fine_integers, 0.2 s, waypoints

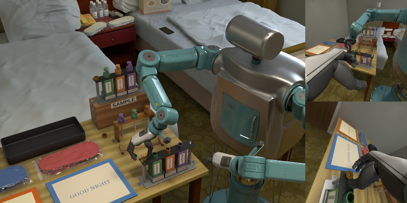R 543 -155 143, 0 -1 -100, 77 -63 1, 36, tips 16 20 124, 24 71 125, 7 71 125. L 398 162 250, -55 -33 -77, -50 87 -1, 58, tips 15 -10 124, 24 -83 125, 7 -83 125. Base. Camera 1228 809 1220, -51 -65 -56, -78 62 -1
54299,-15484,14270,28317,13428,-57,3601,1591,1952,12443,2381,7053,12539,659,7053,12499,39758,16225,24992,6293,-23759,2435,5800,1538,-1038,12436,2378,-8335,12535,689,-8341,12548,0,0,0

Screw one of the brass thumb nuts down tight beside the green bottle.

54460,-14901,14268,28333,13406,-56,3238,1760,2257,12437,2378,7054,12485,656,7061,12496,39775,16224,24984,6293,-23757,2439,5839,1548,-1013,12435,2371,-8383,12530,686,-8362,12551,1,7,2
